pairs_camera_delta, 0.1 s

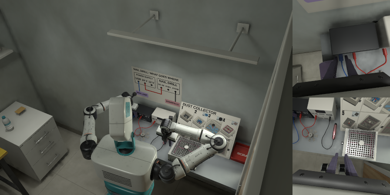R 144 301 1662, 11 55 83, 88 34 -34, 26. L -99 146 2073, 19 58 79, 88 26 -40, 30. Base. Camera 1494, -7 -76 -65

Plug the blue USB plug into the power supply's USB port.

R: position x=+0 y=+0 z=+0 | L: position x=+0 y=+0 z=+0 rotation rx=-0.1 ry=-0.1 rz=+0.1
